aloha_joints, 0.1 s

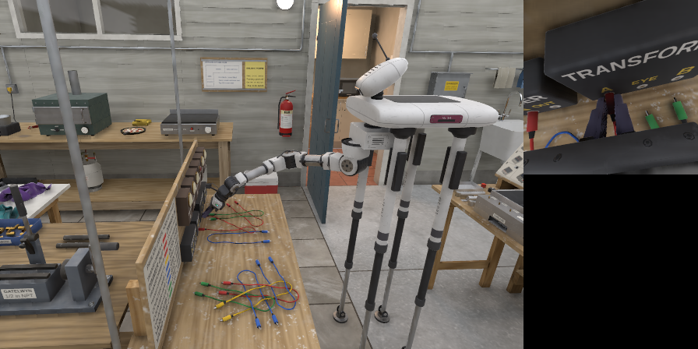R joints 51 80 -99 80 -125 47 47, 957 -102 69, 65 -1 -76, -4 -100 -2, 13. Torso joints 676. Base. Camera 806 1383 889, -9 -92 -37, -100 9 1
[0.882, 1.403, -1.731, 1.393, -2.190, 0.821, 0.816, 0.12, 0.676, 0.000, 0.000, 0.000]

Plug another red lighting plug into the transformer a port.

[0.906, 1.419, -1.724, 1.440, -2.192, 0.840, 0.831, 0.29, 0.676, 0.000, 0.000, 0.000]
